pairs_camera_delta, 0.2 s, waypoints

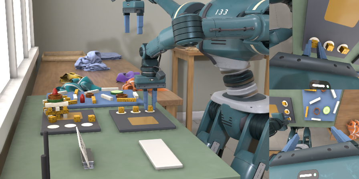R -6 -247 1581, 0 98 20, -45 -18 87, 110. L 57 64 1426, 1 98 21, -98 5 -20, 19. Base. Camera 382, 0 -98 -20

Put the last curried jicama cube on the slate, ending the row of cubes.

L: position x=+0 y=+0 z=+0 rotation rx=+0.0 ry=-0.1 rz=+0.4 grip=+30 | base forward=+0 left=+0 turn_left=+0.0
